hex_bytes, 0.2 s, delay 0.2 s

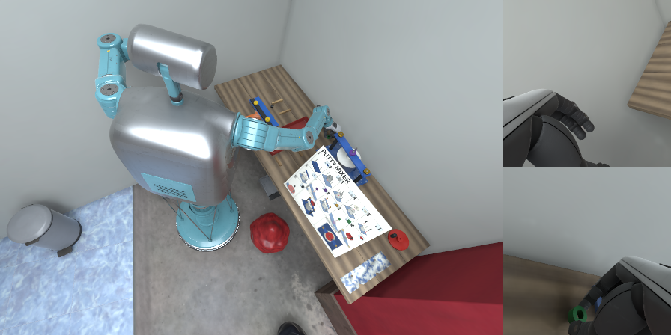R 535 1080 784, 3 100 -1, 99 -3 -17, 7, tips 15 30 124, 16 60 125, 7 44 66. L -222 830 915, 0 100 3, 6 3 -100, 46, tips 16 -16 125, 22 -77 125, 4 -77 125. Base. Camera 1107, 7 88 46, 100 -8 0

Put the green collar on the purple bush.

7D38276017FC7F77EAFFF80080080080080080080180D7FD80080080080080080084A800800800800800800800800800800800800
